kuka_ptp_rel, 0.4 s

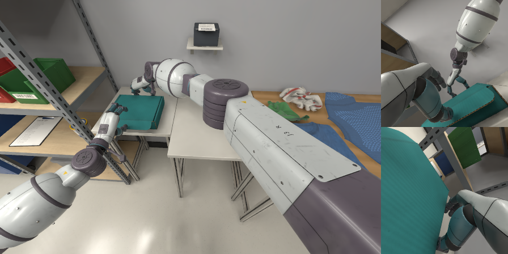R joints 106 -10 -91 31 100 -35 -60, 970 289 59, 45 1 -89, 12 99 7, 76, tips 21 10 153, 30 106 154, 6 106 155. L joints 23 54 -19 122 -47 -34 92, 702 321 106, 84 -3 -55, -55 3 -84, 60, tips 21 -18 153, 30 -98 155, 6 -99 155. Torso joints 432. Base. Head 0 48. Camera 216 0 584, 67 0 -74, 0 -100 0

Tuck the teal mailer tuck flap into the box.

R: PTP_REL {A1 0.08, A2 0.04, A3 -0.03, A4 0.10, A5 -0.03, A6 -0.01, A7 0.10}
R: GRIP(75.8)
L: PTP_REL {A1 -2.50, A2 -0.49, A3 1.21, A4 0.43, A5 -2.38, A6 0.40, A7 1.38}
L: GRIP(66.2)
L: SET_thumb({thumb_x -0.1, thumb_y 1.8, thumb_z 0.0})
L: SET_index({index_x 0.0, index_y -2.2, index_z 0.0})
L: SET_middle({middle_x -0.8, middle_y -2.4, middle_z 0.0})
